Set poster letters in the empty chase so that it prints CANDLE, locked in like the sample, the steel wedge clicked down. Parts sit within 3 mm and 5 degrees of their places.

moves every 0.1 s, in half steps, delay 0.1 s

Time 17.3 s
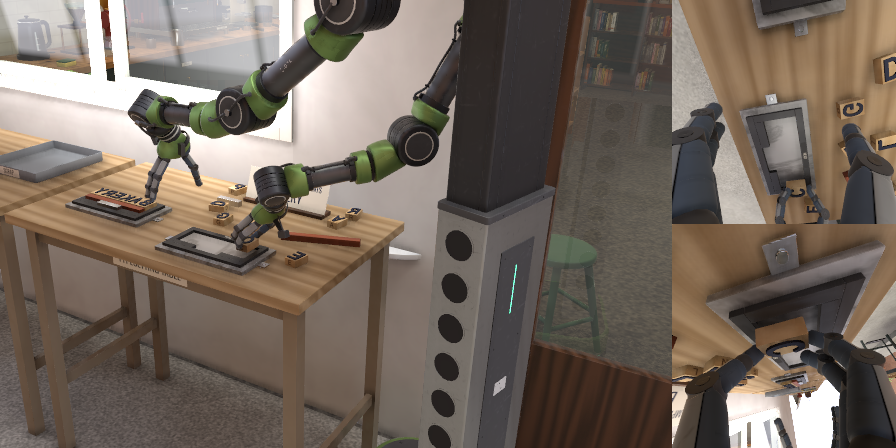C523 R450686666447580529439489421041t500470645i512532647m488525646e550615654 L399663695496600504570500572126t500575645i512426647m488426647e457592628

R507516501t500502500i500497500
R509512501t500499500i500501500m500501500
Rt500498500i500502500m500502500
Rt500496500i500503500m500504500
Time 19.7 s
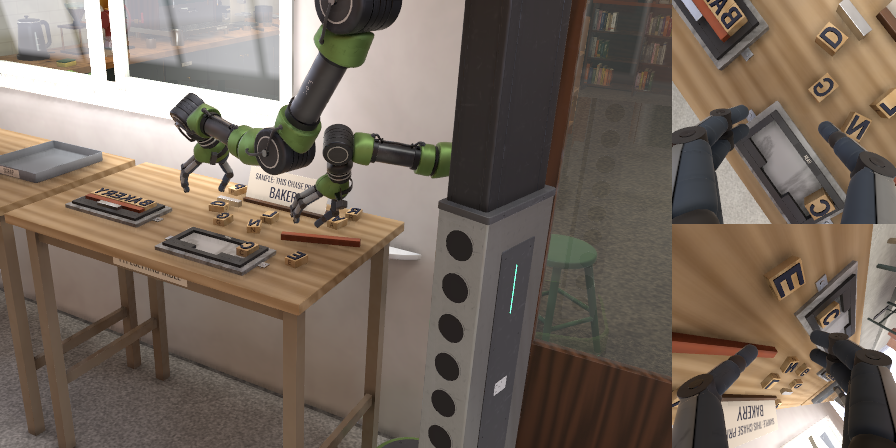C523 R491673673444582509425454453057t500462645i512537647m488536647e592625663 L420663700473592530594518528074t500546646i512455647m488455647e478611618

R663480527478542505500 L634506526506592545500t500497500i500503500m500503500
R663482527484544502500 L637506527498592542500t500495500i500505500m500505500
R662486525490546502500 L638506529493594540500t500483497i500513498m500513498
R660488526497546499500 L639506531486594538500t500499500i500501500m500501500
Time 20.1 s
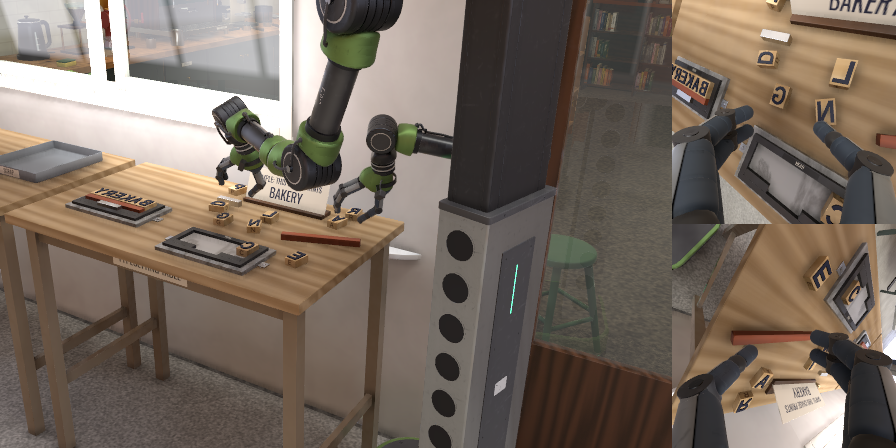C523 R518670678444582512418447478057t500462645i512537647m488536647e618621661 L442664705471583547588543479065t500541645i512459647m488459647e492618612

R660492526502548499500 L639510531482592540500
R660494526506550498500 L639512531476590540500
R660498524506550498500 L637514532471588545500
R658502525502548499500 L637514532466586549500
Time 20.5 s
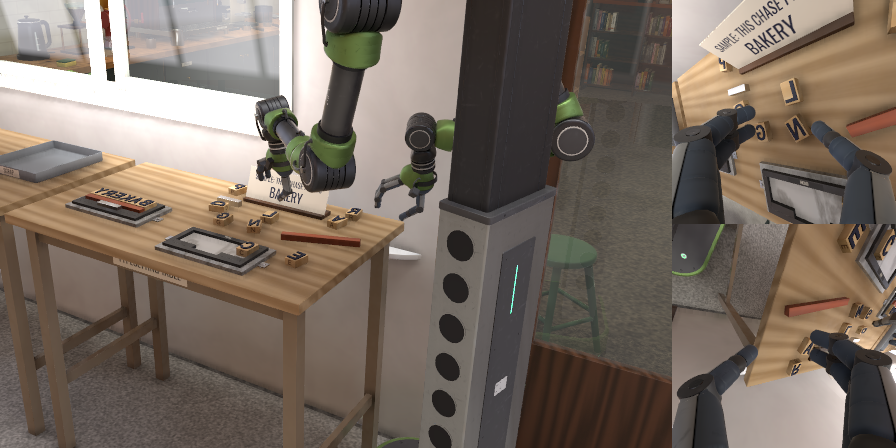C523 R545669683450582527415448501057t500462645i512537647m488536647e640610656 L465666711478583552553555435063t500540645i512460647m488460647e500619613

R639506522498540501500 L634520531462584555500t500501500
R611510516497532503500 L633524529460580560500
R572512507497520503500 L626528527458574565500
R542514502497512503500 L618534524457566568500
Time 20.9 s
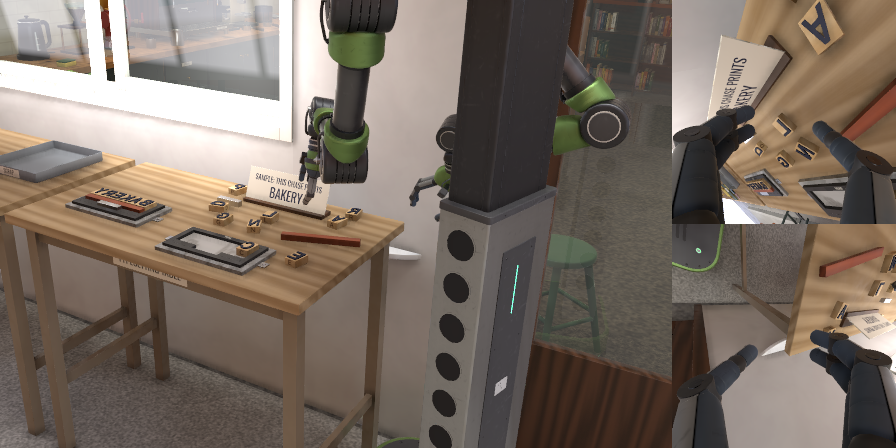C523 R567670688456582537418447520057t500462645i512537647m488536647e652596636 L488670716475586544498546411064t500541645i512460647m488460647e509617620

R522512500 L602540522460556565500
L585546521467544557500
L560546514477530542500
L538540508485518526500
